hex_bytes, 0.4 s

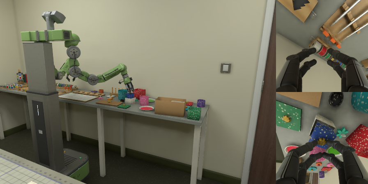R -64 418 1846, 37 93 -3, 12 -2 99, 20, tips 18 -18 146, 18 18 146, -18 6 142, -18 -6 142. L -866 396 2417, -11 93 36, -96 0 -29, 30, tips 18 23 147, 18 -23 146, -18 -23 146, -18 23 146. Base. Camera 544, 0 22 97, 100 0 0

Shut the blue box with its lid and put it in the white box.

8AC7F19B5800800800F59800800800800800800800800800800800800800800800800800800C24800800800800800800800800800800800800800800800
